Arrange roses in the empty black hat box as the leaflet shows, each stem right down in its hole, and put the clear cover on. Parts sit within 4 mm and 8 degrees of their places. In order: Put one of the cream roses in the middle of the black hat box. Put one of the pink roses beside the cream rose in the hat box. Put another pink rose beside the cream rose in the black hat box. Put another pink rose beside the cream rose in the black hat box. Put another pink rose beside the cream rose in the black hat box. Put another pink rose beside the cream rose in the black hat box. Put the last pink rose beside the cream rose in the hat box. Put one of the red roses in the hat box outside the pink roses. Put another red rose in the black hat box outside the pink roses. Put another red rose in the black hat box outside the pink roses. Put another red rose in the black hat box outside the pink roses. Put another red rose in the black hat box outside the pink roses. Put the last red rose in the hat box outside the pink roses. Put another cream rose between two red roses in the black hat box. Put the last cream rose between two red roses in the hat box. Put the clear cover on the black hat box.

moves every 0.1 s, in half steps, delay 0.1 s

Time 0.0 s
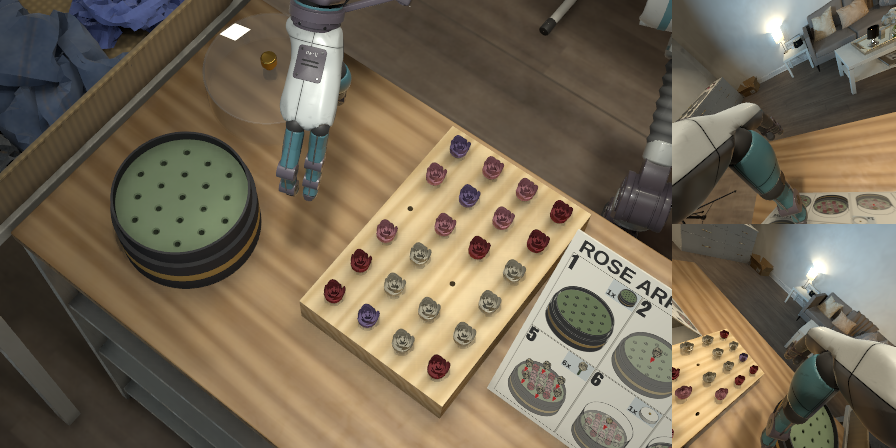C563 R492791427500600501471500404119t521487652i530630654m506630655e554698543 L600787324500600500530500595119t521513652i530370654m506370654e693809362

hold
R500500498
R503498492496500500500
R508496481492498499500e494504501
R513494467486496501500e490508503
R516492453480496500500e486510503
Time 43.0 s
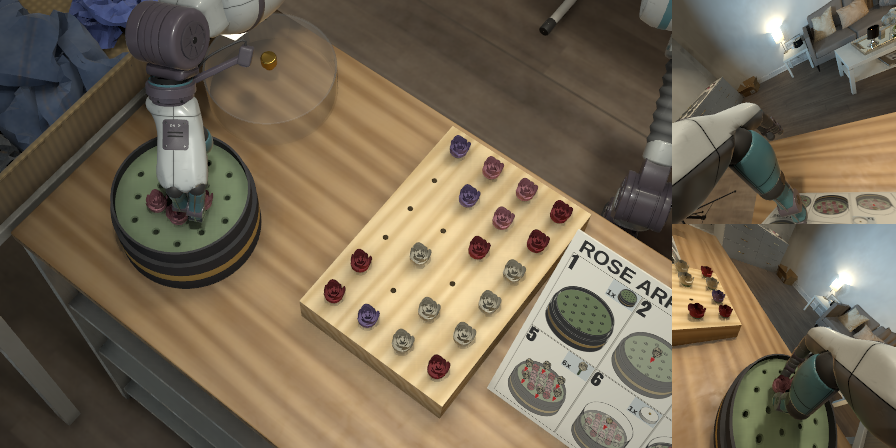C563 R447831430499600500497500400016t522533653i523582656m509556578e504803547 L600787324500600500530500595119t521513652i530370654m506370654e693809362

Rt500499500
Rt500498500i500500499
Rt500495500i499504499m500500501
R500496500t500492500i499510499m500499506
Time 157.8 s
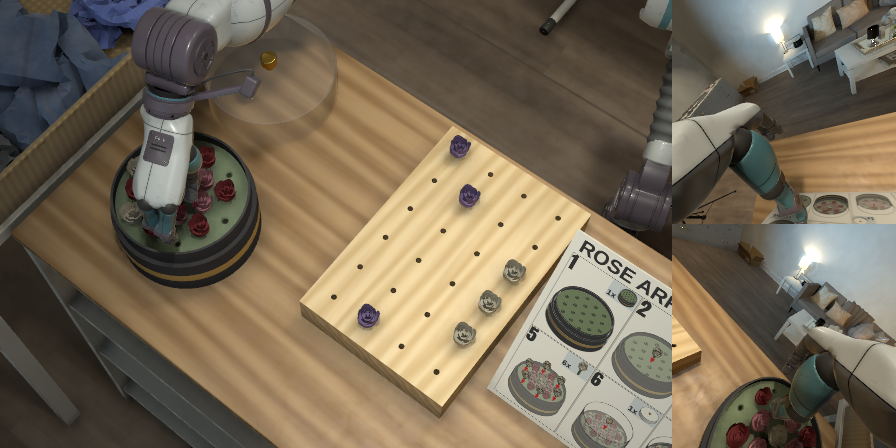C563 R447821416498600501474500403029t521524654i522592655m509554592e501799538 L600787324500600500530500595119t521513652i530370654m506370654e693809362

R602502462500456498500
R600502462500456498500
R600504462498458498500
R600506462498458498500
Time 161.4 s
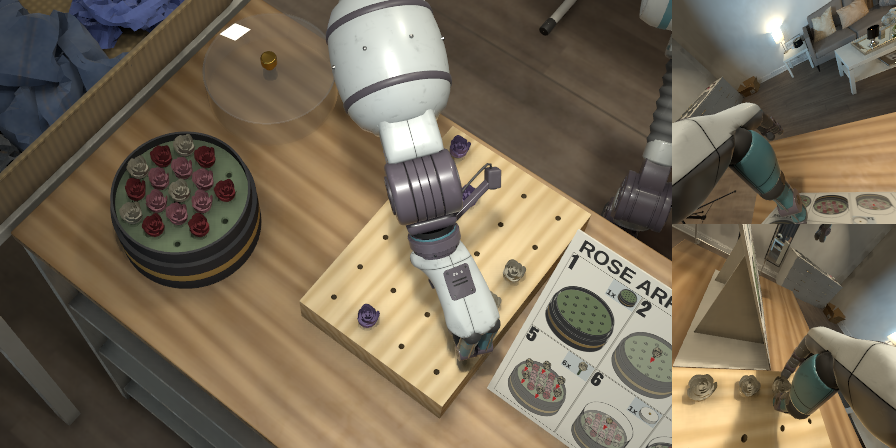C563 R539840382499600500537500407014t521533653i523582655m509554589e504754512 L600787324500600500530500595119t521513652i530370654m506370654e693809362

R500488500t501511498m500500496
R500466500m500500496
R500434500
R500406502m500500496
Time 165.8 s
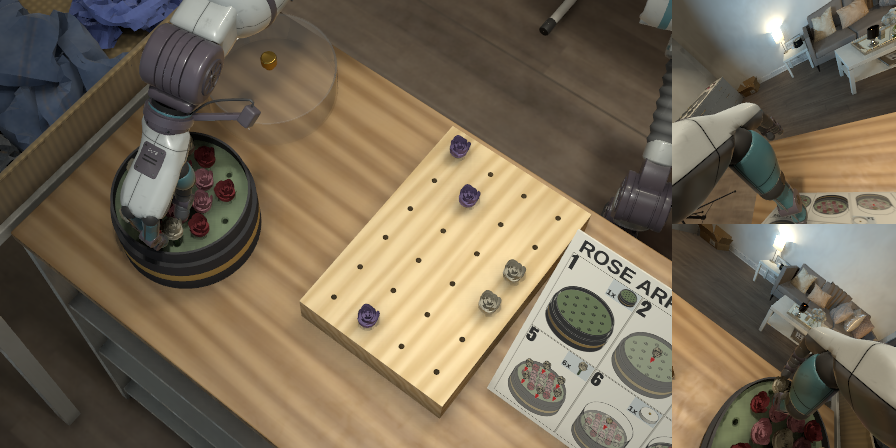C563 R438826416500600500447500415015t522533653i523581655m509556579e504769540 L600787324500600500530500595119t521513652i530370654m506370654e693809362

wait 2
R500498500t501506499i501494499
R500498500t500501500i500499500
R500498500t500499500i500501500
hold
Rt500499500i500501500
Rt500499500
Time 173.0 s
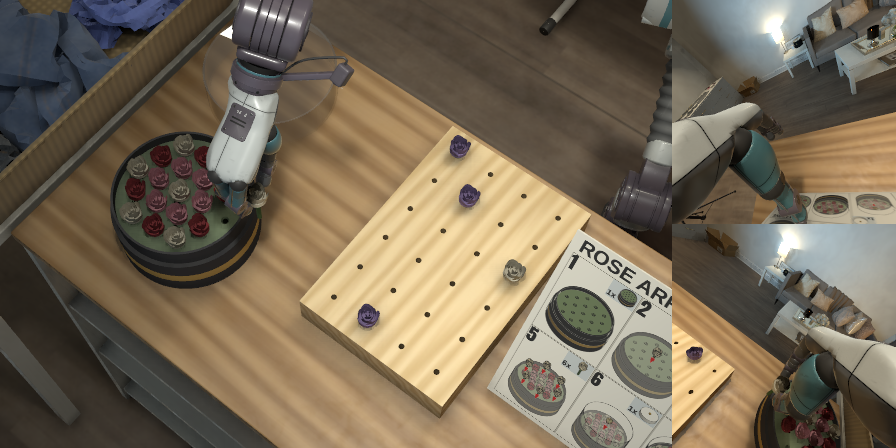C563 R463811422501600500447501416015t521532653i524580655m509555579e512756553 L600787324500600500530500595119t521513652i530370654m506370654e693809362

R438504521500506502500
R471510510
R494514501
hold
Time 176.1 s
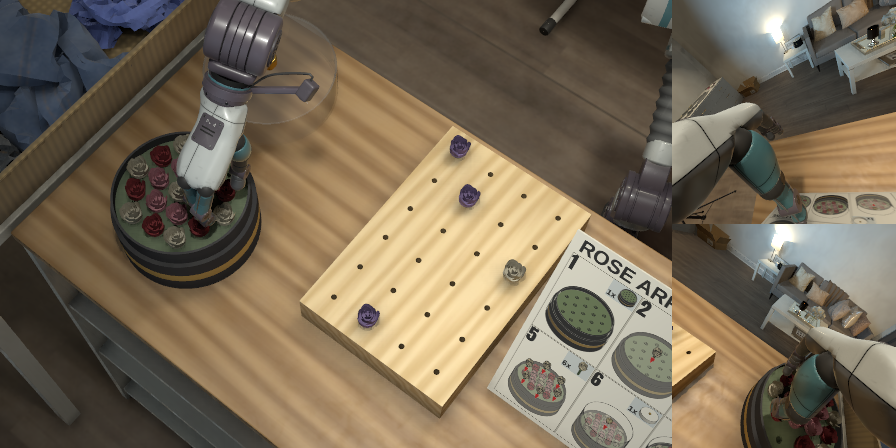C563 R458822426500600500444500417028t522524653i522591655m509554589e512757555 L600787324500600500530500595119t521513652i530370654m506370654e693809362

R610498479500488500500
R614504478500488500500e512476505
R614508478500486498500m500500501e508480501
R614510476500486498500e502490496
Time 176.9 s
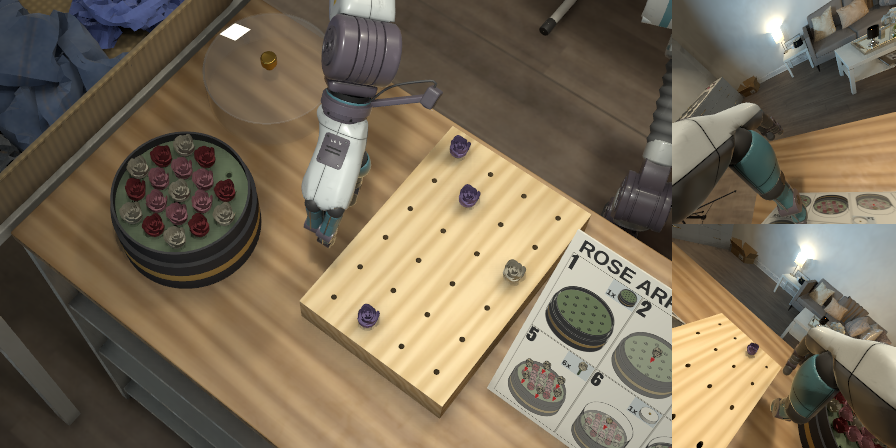C563 R502824417499600501459500409028t521524653i522592655m508554593e514752554 L600787324500600500530500595119t521513652i530370654m506370654e693809362

R612516477500486498500
R614516476500486498500
R614516476500486498500
R610516477500486498500
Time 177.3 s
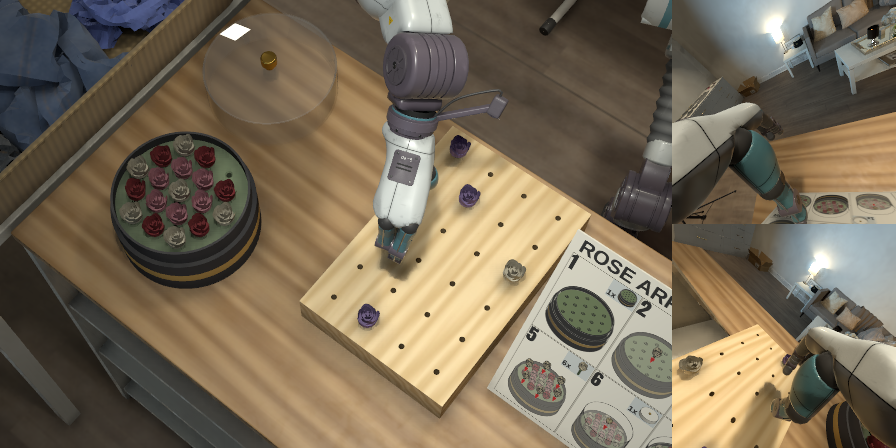C563 R525827413499600501468500405028t521524653i522592655m508554593e510758548 L600787324500600500530500595119t521513652i530370654m506370654e693809362

R592514482500488498500
R571512486500490500500
R559510487500492500500e475556466
R557508489500492498500e487516467
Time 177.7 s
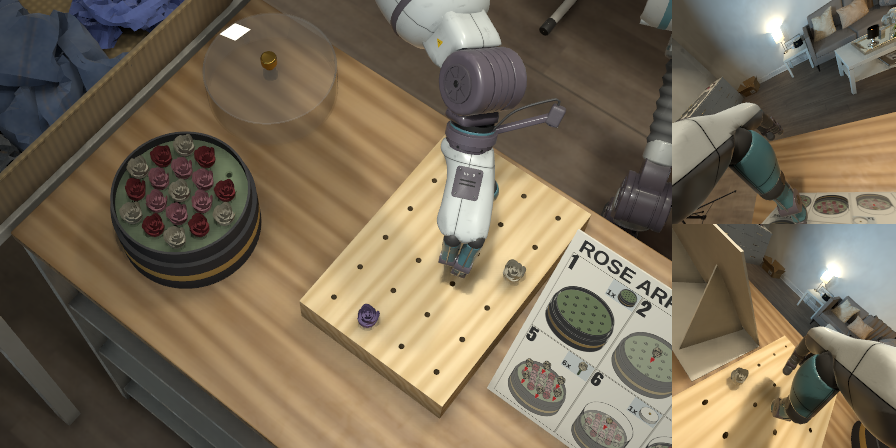C563 R542830409499600501475500403028t521524653i522592655m508554593e504768540 L600787324500600500530500595119t521513652i530370654m506370654e693809362

R561508487500492498500e503448462
R567508486500492500500e516400453
R557510489e509434461
R531510495498496498500e500494480
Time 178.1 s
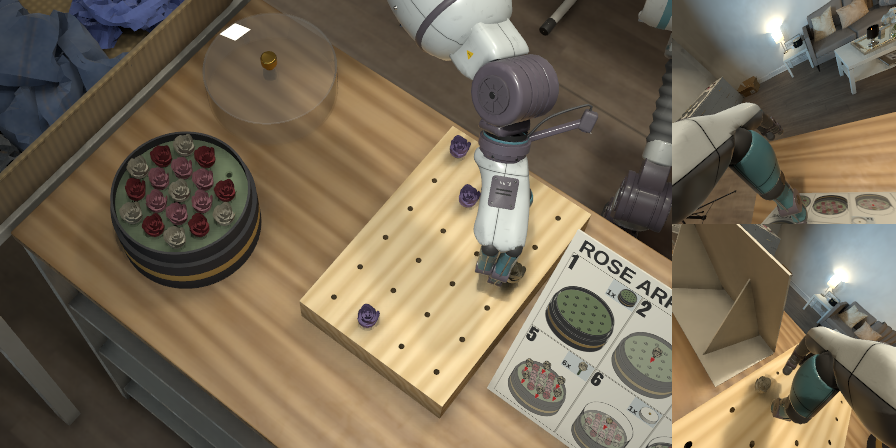C563 R555832407499600501481501402028t521524653i522592655m508554593e506756532 L600787324500600500530500595119t521513652i530370654m506370654e693808362

R506510499e492524499
R496508500e496516502
Re498508500
hold
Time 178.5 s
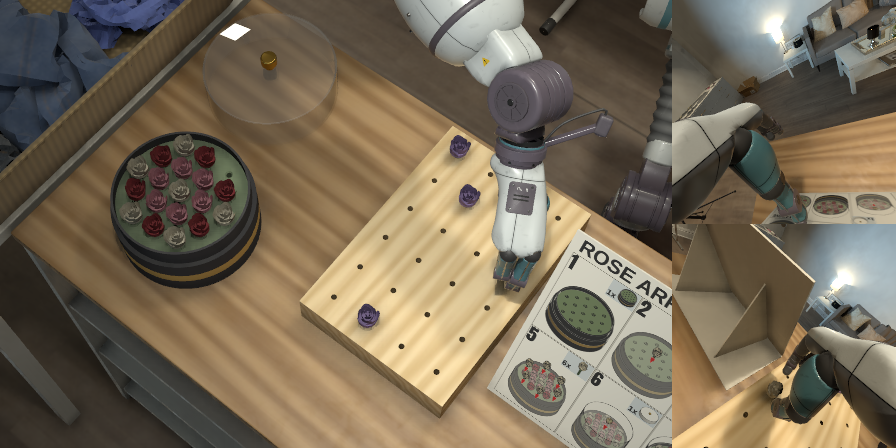C563 R557834406500600500482500402028t521524653i522592655m508554593e505759532 L599787324500600500530500595119t521513652i530370654m506370654e693809362

R502500500
hold
hold
hold
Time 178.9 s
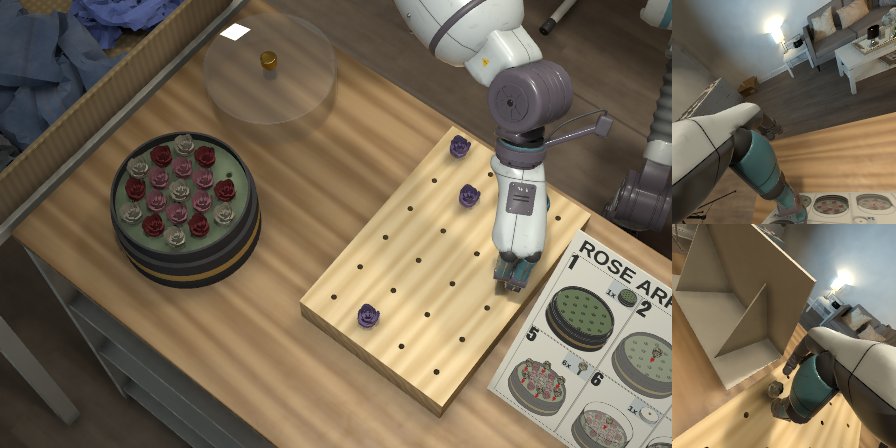C563 R557834406500600500482500402028t521524653i522592655m508554593e504759532 L600787324500600500530500595119t521513652i530370654m506370654e693809362

R500502500i500498500
R500516500t500504500i500494500
R498530500t500505500i500493500
R498536500t500505500i501493500
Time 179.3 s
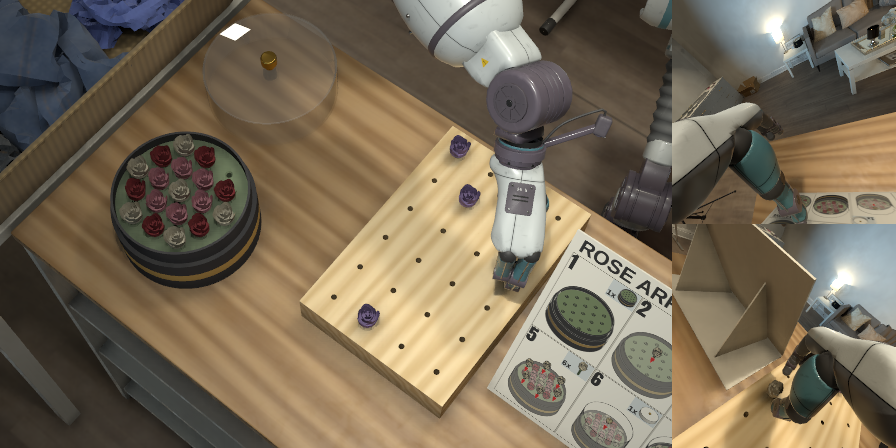C563 R557836407500600500482500402024t521526653i522588655m508554593e504760531 L600787324500600500530500595119t521513652i530370654m506370654e693809362

R500530500t500504500i501493500
R500516500t500504500i501493500
R500508500t500504500i500498500
Rt500504500i500499499
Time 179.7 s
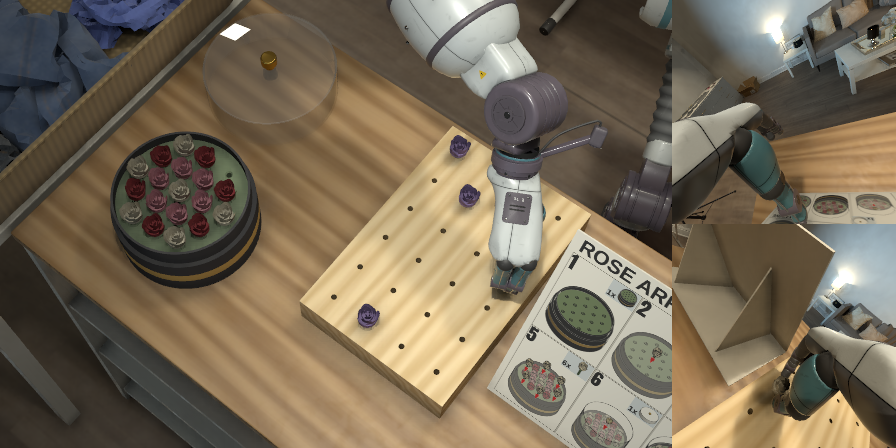C563 R557840406500600500482500402016t521531653i523582656m508554593e503762530 L600787324500600500530500595119t521513652i530370654m506370654e693809362

Rt500503499i501493498
Rt501506498i502488497m500500497
Rt501509498i502485497m500499496
Ri502487497m500500496
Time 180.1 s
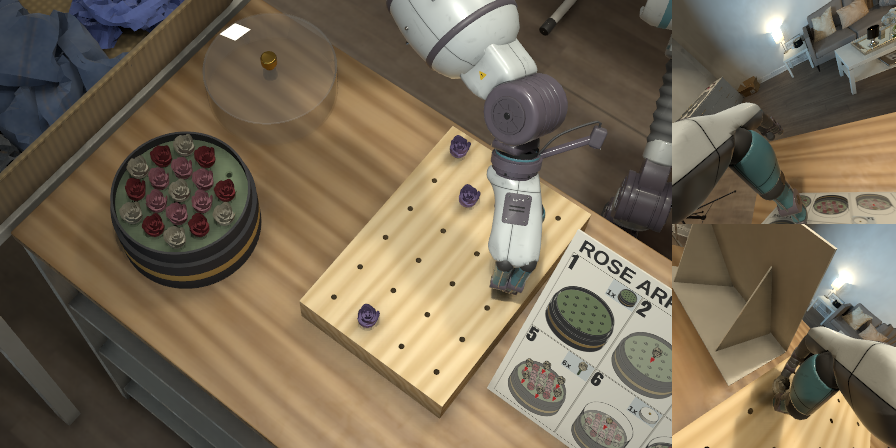C563 R557841406500600500482500402014t521533653i523581655m508554591e503762530 L600787324500600500530500595119t521513652i530370654m506370654e693809362

R502486502m500500496
R502462502m500500496
R502430502m500500496
R500404502
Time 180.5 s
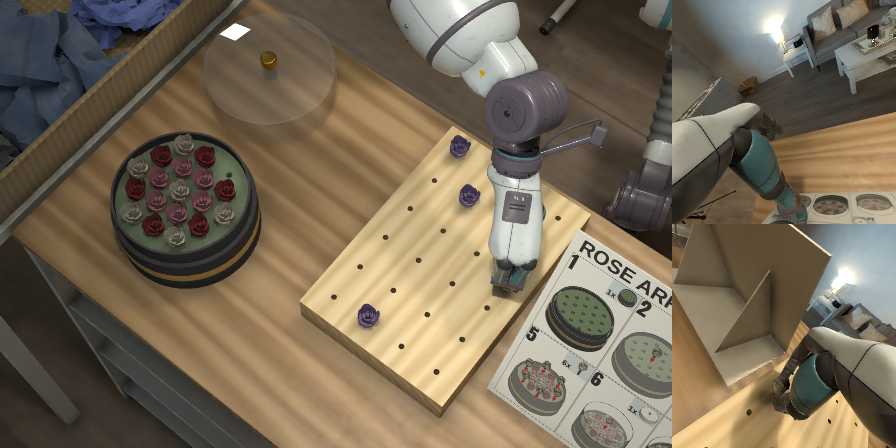C563 R557836406500600500482500402014t521532653i524580655m508554586e504760532 L600787324500600500530500595119t521513652i530370654m506370654e693809362

R485394507500506500500t501510498m500500496
R461400515502512500500
R446424521502514500500m500500496
R442454521502512500500e491558531
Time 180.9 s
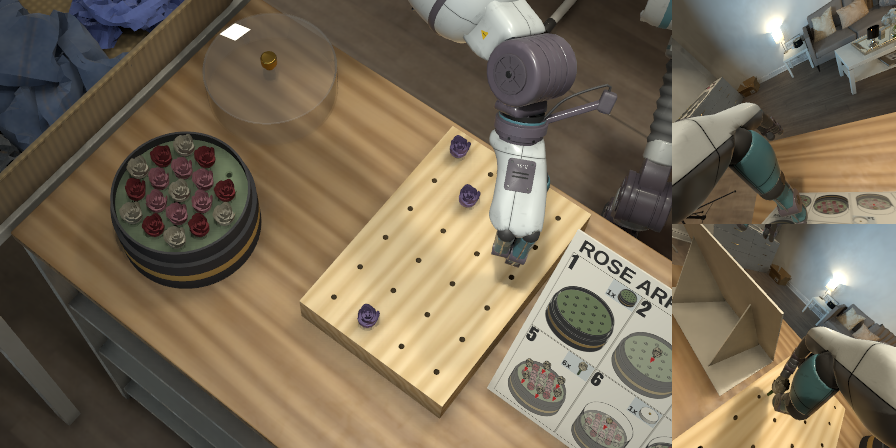C563 R552816408499600500477500403014t521532653i524580655m508554582e506759539 L600787324500600500530500595119t521513652i530370654m506370654e693809362

R446478520500510500500m500501498e484586521
R448490518500508500500e489578515
R448490518502508500500e504522528
R442492523502510502500e522466546
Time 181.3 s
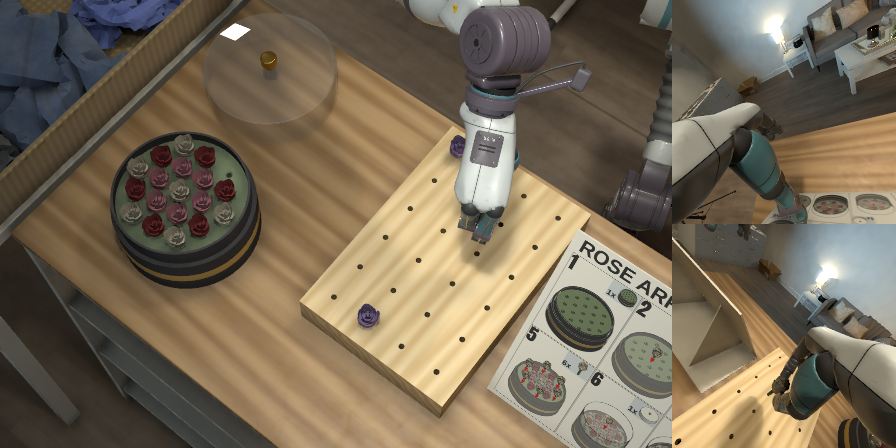C563 R542812412500600500471500404015t521532653i524580655m508555579e504772544 L600787324500600500530500595119t521513652i530370654m506370654e693809362

R433494528502512502500
R425498532500514502500
R409500534500516500500
R396502537500516500500
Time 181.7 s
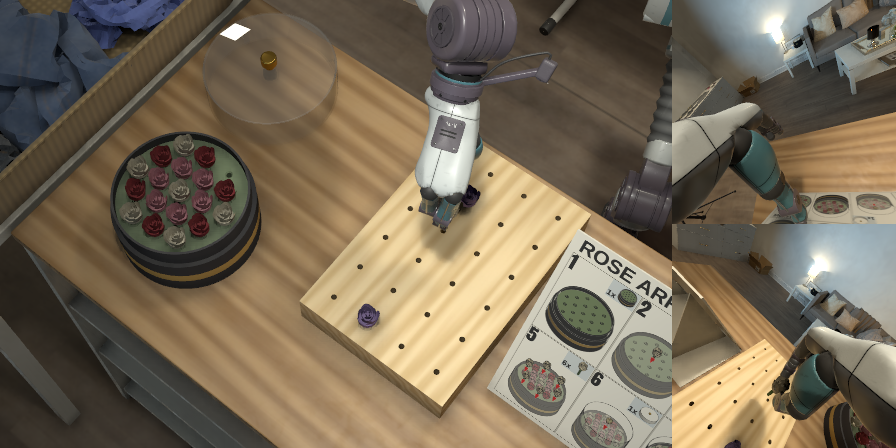C563 R528810417500600500463500407015t521532653i524580655m508555579e511761556 L600787324500600500530500595119t521513652i530370654m506370654e693809362

R388500541500518500500
R388500543500518502500
R390498543500516502500
R390500543500514502500e522490530
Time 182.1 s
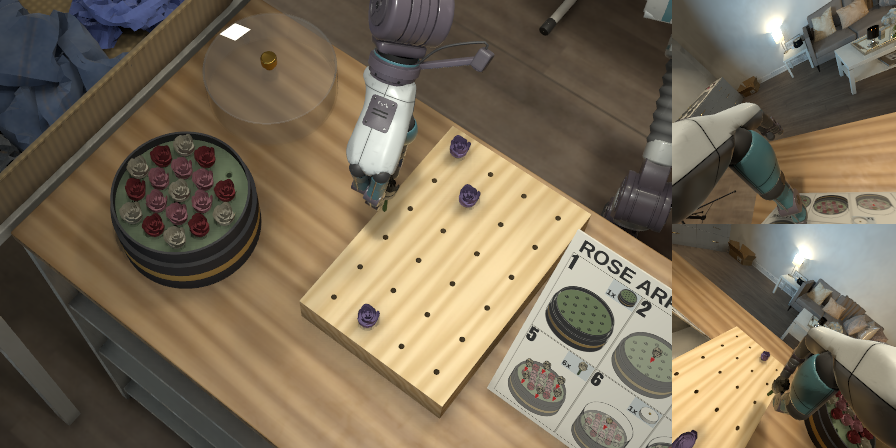C563 R506810425500600500452500412015t521532653i524580655m508555579e518754565 L600787324500600500530500595119t521513652i530370654m506370654e693809362

R388500543
R388502541
R388502543
R390500543t502510498i501489497m500501499
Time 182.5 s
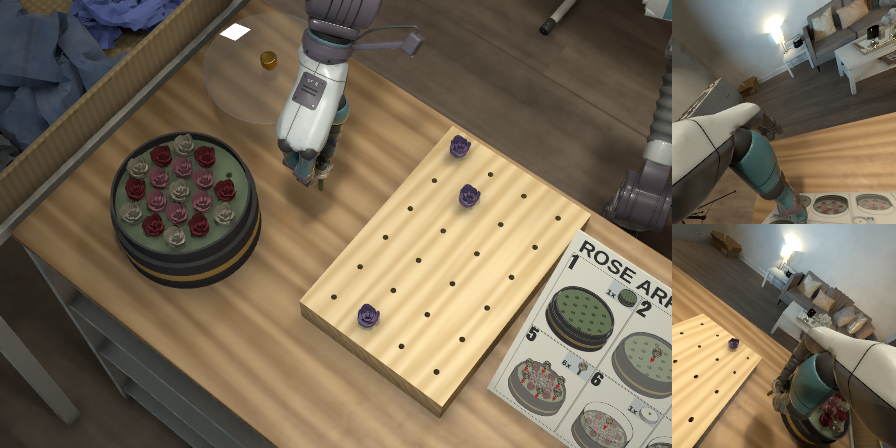C563 R484810434500600500448500415015t521532653i524580655m508555579e521755569 L600787324500600500530500595119t521513652i530370654m506370654e693809362

R390500543
R394500539
R407502534
R427504528
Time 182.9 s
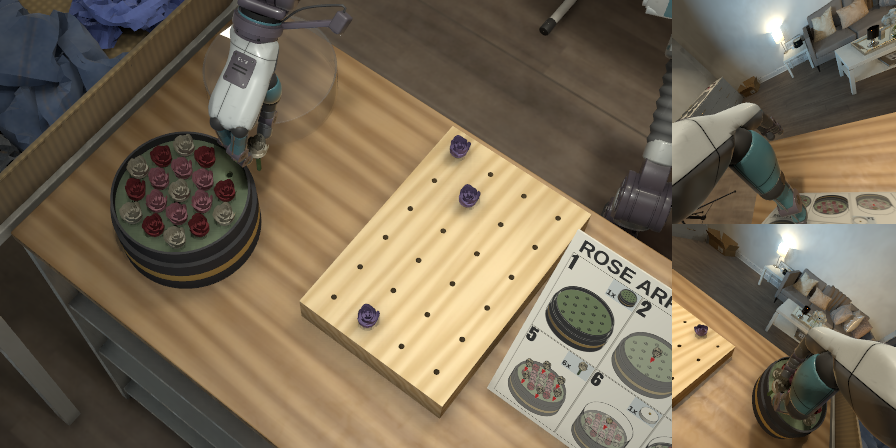C563 R463810442500600500448500415015t522532653i523580655m508556578e520758569 L600787324500600500530500595119t521513652i530370654m506370654e693809362

R461508515
R486512505
R500510500
R502504500502500502500
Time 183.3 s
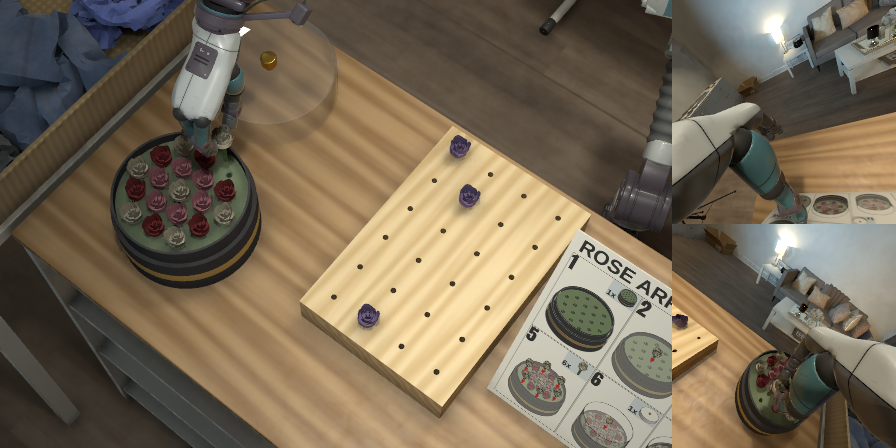C563 R455812445500600500448500415015t522532653i523580655m508556578e519759569 L600787324500600500530500595119t521513652i530370654m506370654e693809362

hold
hold
R500502500
R498516502
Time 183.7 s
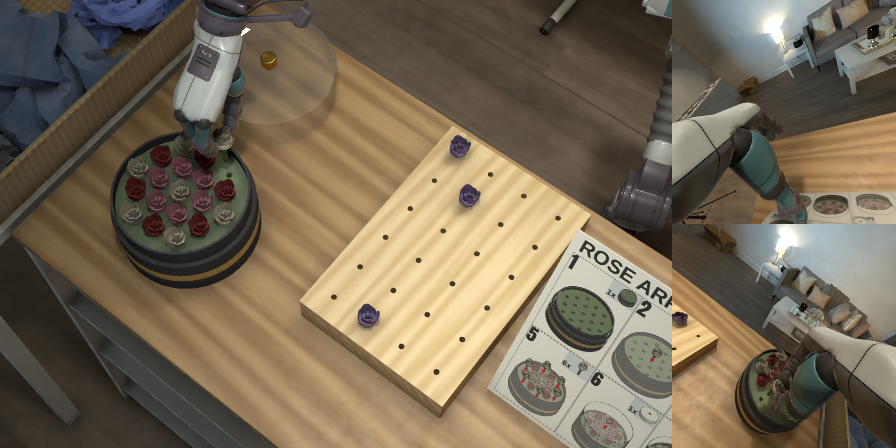C563 R455812445499600501448500415015t522532653i523580655m508556578e519759569 L600787324500600500530500595119t521513652i530370654m506370654e693809362

R496530504
R496540504
R498542502
R500542500
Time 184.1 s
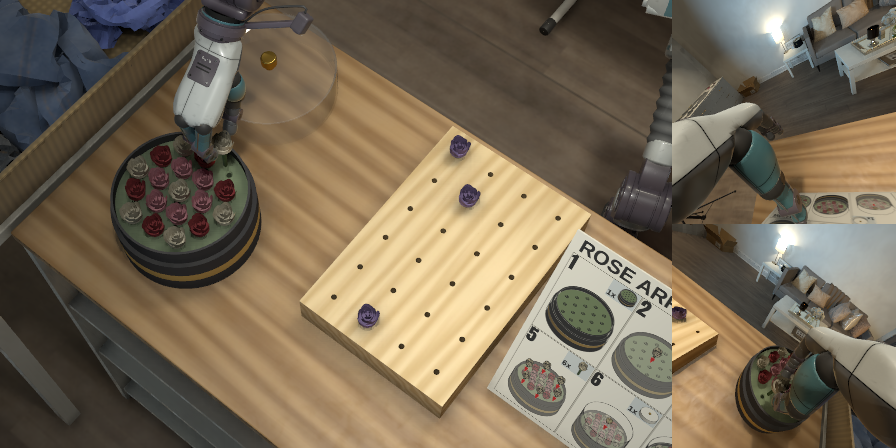C563 R454818445499600501448500415015t522532653i523580655m508556578e519759569 L600787324500600500530500595119t521513652i530370654m506370654e693809362

R502542500
R502536500
R500530500
R500518500
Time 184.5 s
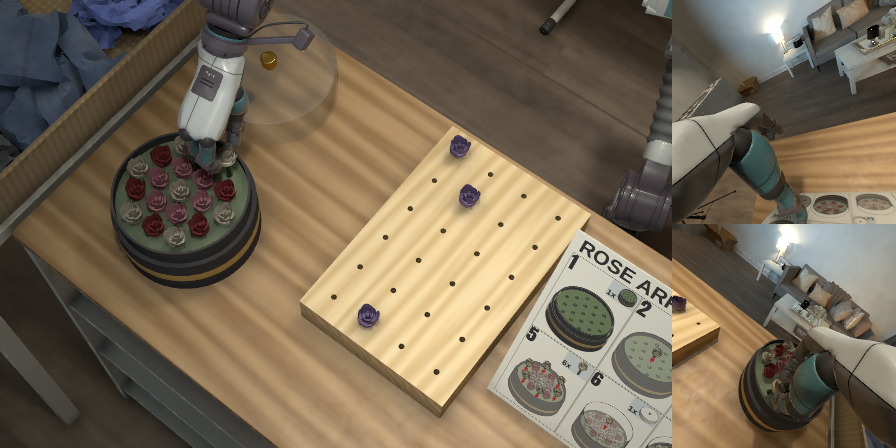C563 R455826445500600501448500415015t522532653i523579655m508556578e519760569 L600787324500600500530500595119t521513652i530370654m506370654e693809362

R500508500
hold
hold
Rt500505499i501495499
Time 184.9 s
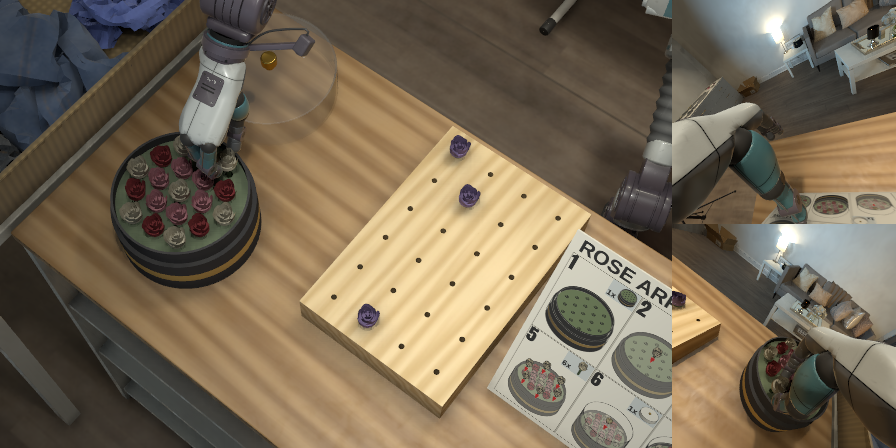C563 R455828445499600501448500415015t522532653i523580655m508556578e519760569 L600787324500600500530500595119t521513652i530370654m506370654e693809362

R500498500t499500500i500499500
Rt500499500i500501500
hold
Rt501499500i500501500
hold
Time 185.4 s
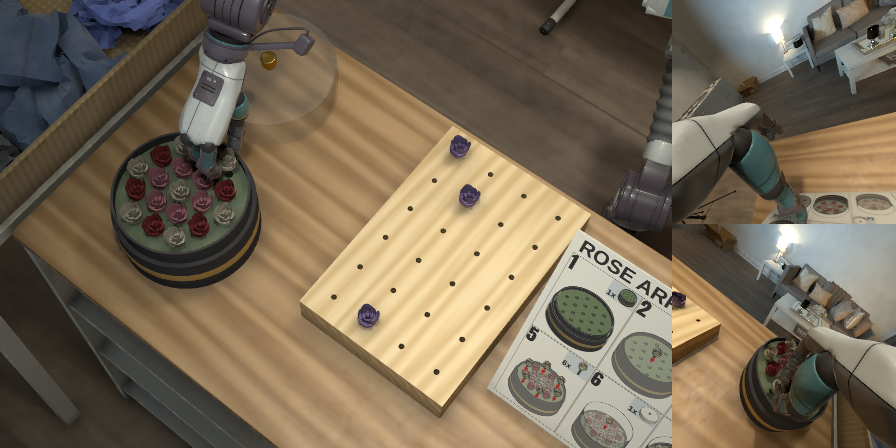C563 R455827445499600501448500415018t522530653i523581655m508556578e519760569 L600787324500600500530500595119t521513652i530370654m506370654e693809362

Rt500495500i499505500m500500501
R500494502t499493500i498510500m500499506
R499476506m500499507
R503462516500502500500t499497500i499507500m500500507
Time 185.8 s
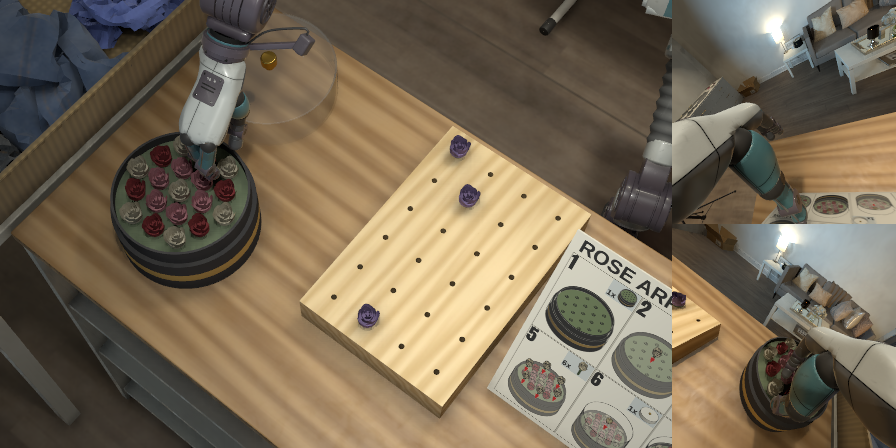C563 R455827445500600501448500415026t522525653i522588655m508555582e519760569 L600787324500600500530500595119t521513652i530370654m506370654e693809362

R512464549500504500500t499500500m500500507e533480541
R523476584500506500500t500501500m500499506
R527490609500510500500i500499500m500499505
R529500613500512498500
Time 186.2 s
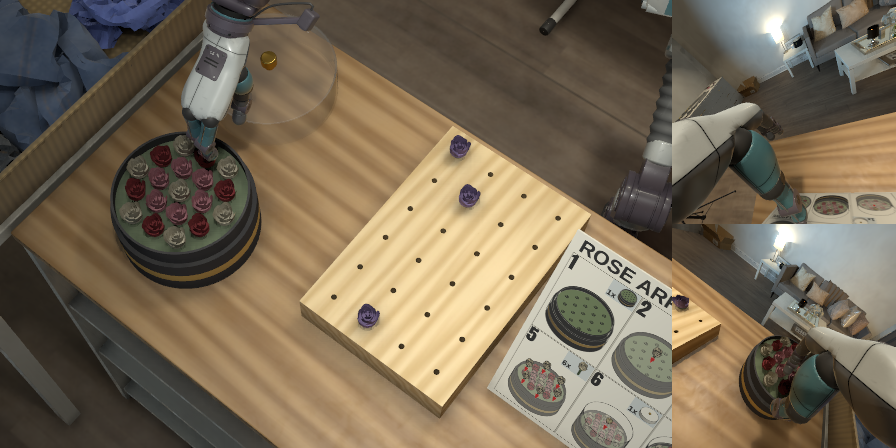C563 R457821457499600501445500416029t521524653i521593655m509554590e529754580 L600787324500600500530500595119t521513652i530370654m506370654e693809362

R527508611500512498500
R527514609500512498500
R527522609500512498500
R527526607500512498500
